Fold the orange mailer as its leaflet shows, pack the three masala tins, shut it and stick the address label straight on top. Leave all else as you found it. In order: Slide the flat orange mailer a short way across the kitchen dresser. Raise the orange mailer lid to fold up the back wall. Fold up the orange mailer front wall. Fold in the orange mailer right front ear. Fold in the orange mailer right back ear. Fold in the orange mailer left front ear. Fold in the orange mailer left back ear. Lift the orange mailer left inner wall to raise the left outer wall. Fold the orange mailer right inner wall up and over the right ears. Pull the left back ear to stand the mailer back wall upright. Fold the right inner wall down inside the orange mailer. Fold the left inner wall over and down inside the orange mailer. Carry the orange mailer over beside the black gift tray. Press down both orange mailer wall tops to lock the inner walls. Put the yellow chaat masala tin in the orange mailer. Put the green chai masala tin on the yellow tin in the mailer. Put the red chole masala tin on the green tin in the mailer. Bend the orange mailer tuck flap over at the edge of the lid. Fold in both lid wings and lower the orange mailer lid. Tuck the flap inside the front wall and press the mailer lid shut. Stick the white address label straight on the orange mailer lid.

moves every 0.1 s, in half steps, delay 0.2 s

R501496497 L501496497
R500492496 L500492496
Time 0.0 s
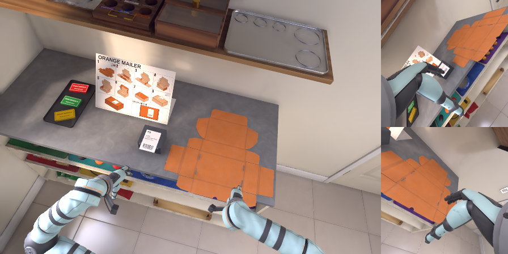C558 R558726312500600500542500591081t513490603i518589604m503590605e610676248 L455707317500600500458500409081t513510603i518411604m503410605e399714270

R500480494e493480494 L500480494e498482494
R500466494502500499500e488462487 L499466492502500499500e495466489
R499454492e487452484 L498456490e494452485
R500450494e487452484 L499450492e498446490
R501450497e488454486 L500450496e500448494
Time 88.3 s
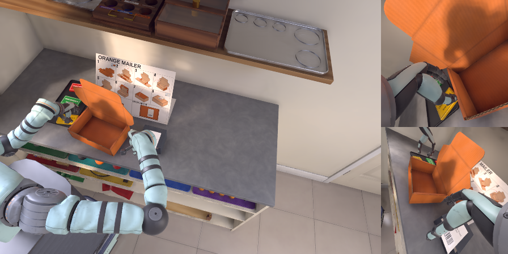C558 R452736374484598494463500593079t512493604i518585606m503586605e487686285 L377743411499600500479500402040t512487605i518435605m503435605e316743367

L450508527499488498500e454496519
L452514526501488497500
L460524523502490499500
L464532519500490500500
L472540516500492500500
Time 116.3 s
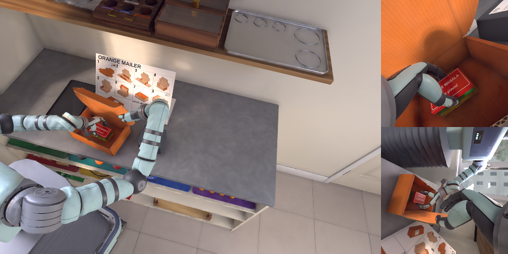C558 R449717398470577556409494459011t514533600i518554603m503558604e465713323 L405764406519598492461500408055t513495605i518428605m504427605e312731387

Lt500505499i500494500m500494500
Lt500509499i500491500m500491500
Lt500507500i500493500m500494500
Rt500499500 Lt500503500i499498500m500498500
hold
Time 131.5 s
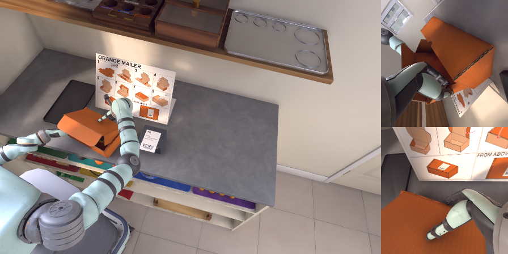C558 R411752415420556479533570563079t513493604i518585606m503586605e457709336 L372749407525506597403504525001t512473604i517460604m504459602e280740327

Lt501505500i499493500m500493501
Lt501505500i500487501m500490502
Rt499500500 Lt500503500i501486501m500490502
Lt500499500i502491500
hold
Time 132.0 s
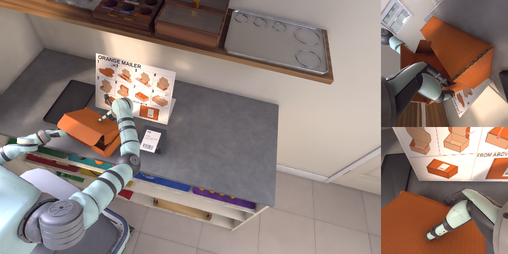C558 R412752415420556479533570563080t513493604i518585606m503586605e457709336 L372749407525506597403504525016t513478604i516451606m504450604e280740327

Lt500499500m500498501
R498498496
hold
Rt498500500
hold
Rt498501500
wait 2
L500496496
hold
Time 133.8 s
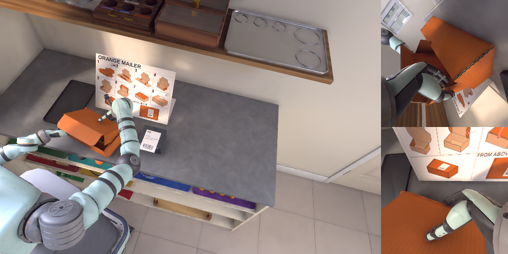C558 R411752415420556479533570563081t513492604i518585606m503586605e457709336 L372749407525506597403504525020t513477604i518445605m504445605e280740327

R500498494505498496500 L481494464500480500500
Rt498505501 L478494457502476499500
L458490476488482503500t500499500i500501500m500501500
Rt497505501 L428486510465496510500
Rt496505500 L424484531449506512500
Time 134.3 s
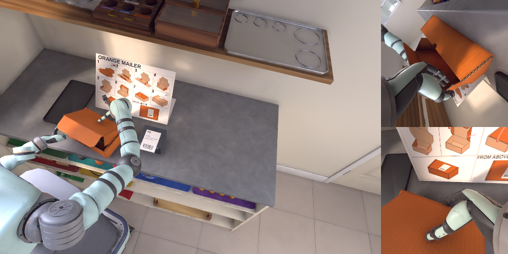C558 R411752414422559480534567566080t514493604i518585606m503586605e458710336 L366748400510507599401505509020t513477604i518445605m504445605e286742310

R496502502 L442482537442508511500e389396651
L466478533440510512500e423382655
L487476527440514512500
R502498495502500499500 L501466519440516512500
L508452514441516513500
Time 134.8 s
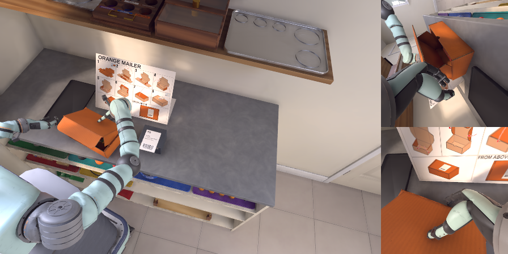C558 R411752415422559479534567566077t512496604i518585606m503586605e458710336 L351745407513555583401499515018t513476604i518445605m504445605e259718341

L512438513443516514500e524340607
L516422508445516514500e535386574
L517428500456516509500e532442547
L513458495477512503500e521488524
hold
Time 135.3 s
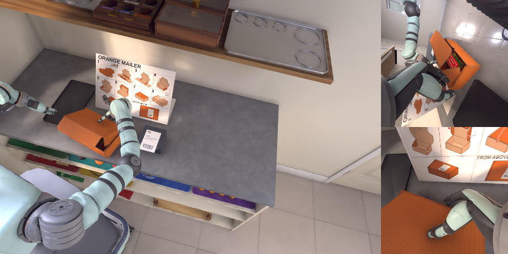C558 R411752415422560480534567566076t513497604i518585606m503586605e458710335 L353731410511590542405498530018t513476604i518446605m504445605e260677373

hold
hold
Rt498501500
hold
L503498497
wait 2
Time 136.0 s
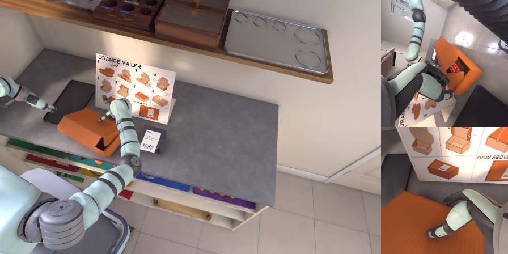C558 R411752415422560480534567566076t513497604i518585606m503586605e458710336 L354729410513593535406500534018t513476604i518446605m504445605e262676376

L537488470493506503500
L575478441485512506500
L589476433482516509500
L588480434486516508500
L584498431498512501500
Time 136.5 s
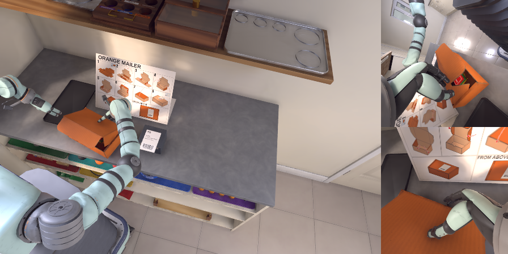C558 R411752415422560480534567566076t513497604i518585606m503586605e458710335 L365726401512595528408500539018t513476604i518446605m504445605e267680382

Rt499501500 L579518429510506494500
L569532431521504487500
L558538440524502486500
L537538463515500490500
L513538490506500493500
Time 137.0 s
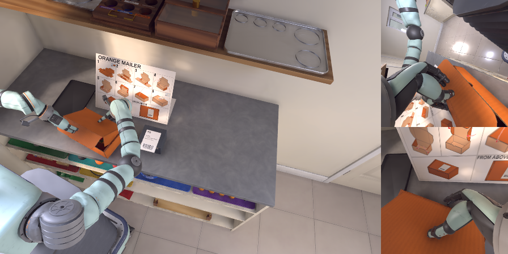C558 R411752415422560480534567566076t513497604i518585606m503586605e458710336 L387731384516593533412499547018t513476604i518446605m504445605e287693394

L504532505507500495500
L503526507510500494500
L504524509512500493500
Rt500498501 L507522512513500495500
Rt500497500 L508520514515498494500
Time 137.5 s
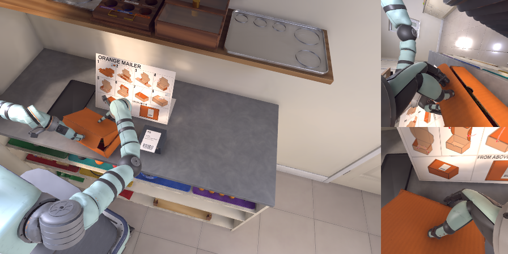C558 R411752414422560480534567566075t513498604i518585606m503586605e458710335 L391740383522588542412500547018t513476604i518446605m504446605e291705391

Rt500496500m500499500 L508520514514498492500m499498501
R498500496503500497500 L507518512514500492500
R498500494505498496500m499497501 L506518510513500495500m499496502
R497500493506496493500m499496501 L502520506507500497500e499524481
R497500493510496492500 L501522502m500495503e497520482
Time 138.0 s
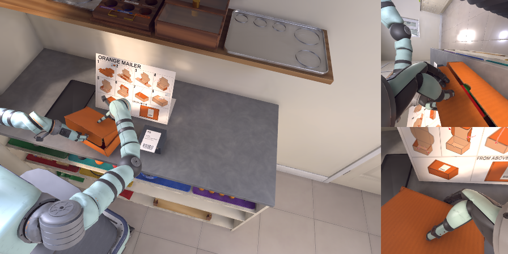C558 R411752415424562481535565567081t512493604i518585606m504588605e459710335 L393745386528580553412500547017t513476604i518446605m503448604e289712386

R497502493511498489500m499494501 L499522498m500495503e499514487
R496504491513498488500 L498520496m500494503
R496504491514496488500m499494501 L498514496
R494504490514496488500m498494501 L500508494
R493506488516498487500 L500502494m499495502
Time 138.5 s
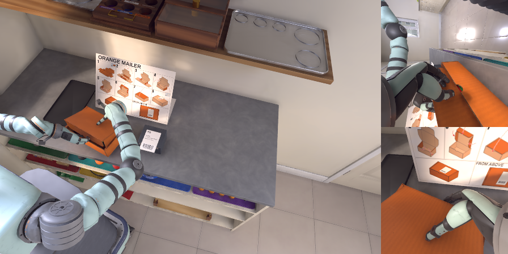C558 R411753414431571486539554575081t514492604i518585606m504587605e461712333 L392751386529579554412500547018t513476604i518446605m504446605e288717382

R493506488518498486500 L497494493497498503500m499495502
R493508488519498484500t497502500m499495500 L488474487479498511500
R493510488519500484500t496503501 L484458487459500521500
R494510490518500486500t495503501m500496500 L496456506450500527500m499500500
R497508493515500490500 L512462525447500528500m500502499
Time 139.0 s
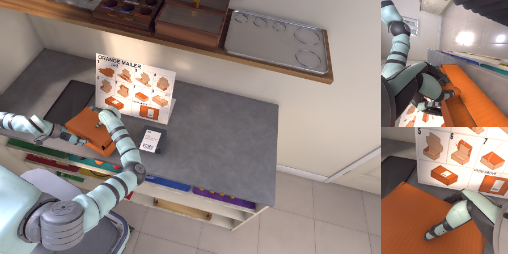C558 R410755412441580495543536583081t515491604i518585606m502585605e463715330 L390749383524586545411500546020t513476604i518446605m503442607e288715383

R500504494510500494500t496503501 L521488535447500528500m500504498
R500502496m501499501 L521520535454500525500
Rt496502500 L515542520473500513500
L504550505491500504500
Rm501500500 L498532496
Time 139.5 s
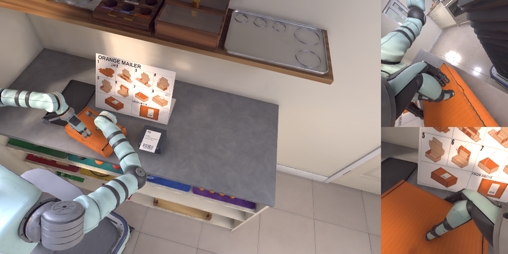C558 R410757412446584503545526586079t514493604i518585606m503584606e463717327 L393748390501600502411499546019t513476604i518446605m503445605e300700397

L498508496
Rt501499500m500500499
Rt502499500m500500499 Lm501500500
R504490498500498500500t502497499i500502499m499502499 L499492498t500503500i500497500m501497500
R518460497501490497500m499503500 L496458506t501510500i500491500m501490500
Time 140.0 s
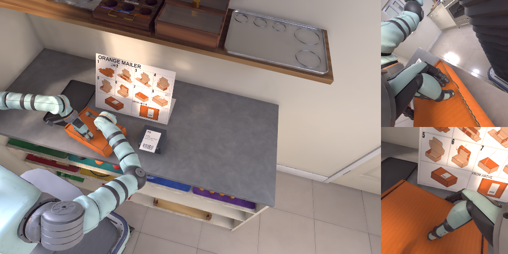C558 R410757411446584503545526586078t511494604i518585606m504584605e463718327 L393754390500600500411500546018t512476604i518446605m503445605e302704396

R532432493503478492500 L492426518t500509500m500491500
R533436486506460489500 L481434544t500506500m500495500
R527456481505446485500t500506501i500501499m500496500 L470456570500502500500t500502500
R520468479506442483500t500512501i500496499m500490500 L466470585
R516474481506442483500t500515501i500493499m500488500 L465476590
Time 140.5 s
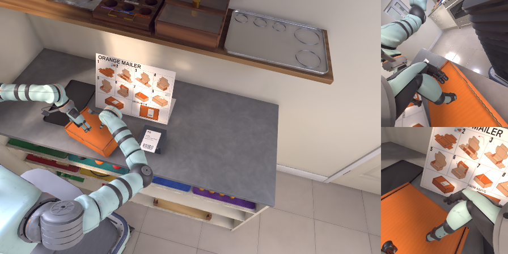C558 R416745409452588494525520595081t512492603i518584606m503587605e470711327 L390742397500600500411500546036t513485604i518437605m504436605e299696398

R515478479507442484500t500513500i500493499m500488500 L465478588
R516478476507440484500t500512500i500491499m500488500 L466480581
R516478476506440483500t500513500i500489500m500488500 L478486548
R514478477508442482500t500512500i500488500m500488500 L495494513
R514478475508442482500t500509500i500488500m500489500
